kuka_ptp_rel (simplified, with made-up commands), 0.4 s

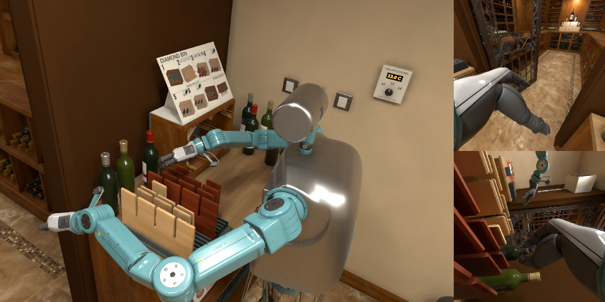R joints 58 37 -58 113 30 -42 -8, 562 -50 269, 74 10 -67, 22 90 37, 18, tips 15 30 125, 21 64 126, 4 64 125. L joints 67 55 -57 81 55 -45 77, 669 360 254, 41 -52 -75, -80 -60 -3, 96, tips 16 9 124, 21 -100 126, 4 -103 126. Torso joints 360. Base. Camera -20 944 1053, 27 -81 -52, -92 -37 10

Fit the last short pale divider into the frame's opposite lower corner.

R: PTP_REL {A1 12.08, A2 -5.25, A3 -4.42, A4 -10.74, A5 24.34, A6 -9.08, A7 -8.23}
R: GRIP(18.3)
L: GRIP(96.0)
